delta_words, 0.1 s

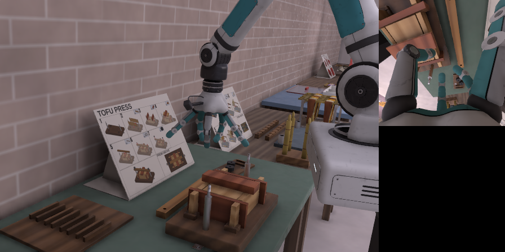R 81 348 1137, 1 100 0, 15 0 99, 53, tips 0 -35 147, 113 -36 129, 20 28 147, -20 28 147, -110 -35 131. Base. Camera 563, 2 26 96, 100 -7 0

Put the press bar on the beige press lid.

R left 7 down 4 away 9 cw 18 open 1t500500500i500500501m500501500r500500500l497499497 B500500500
